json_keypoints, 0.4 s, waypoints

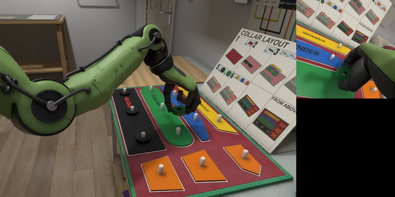R 564 -459 85, 0 0 -100, 52 -85 0, 34, tips 14 22 124, 23 71 126, 6 71 125, -10 43 56. Base. Camera 37 -663 397, 77 45 -45, 52 -85 3
{"arm": {"points": [563.8, -459.1, 204.6, 550.0, -435.7, 84.6, 578.3, -482.0, 84.5], "thumb": [14.4, 21.8, 124.4], "index": [23.4, 70.8, 125.6], "middle": [6.4, 71.2, 125.3], "ring": [-9.8, 42.6, 55.8]}, "base": [0.0, 0.0, 0.000]}

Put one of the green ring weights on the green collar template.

{"arm": {"points": [566.7, -457.5, 204.7, 556.5, -440.5, 84.7, 576.9, -473.9, 84.6], "thumb": [14.9, 33.9, 122.2], "index": [22.6, 65.7, 124.5], "middle": [6.3, 64.6, 123.5], "ring": [-9.8, 42.7, 55.7]}, "base": [-19.8, 0.4, -0.039]}
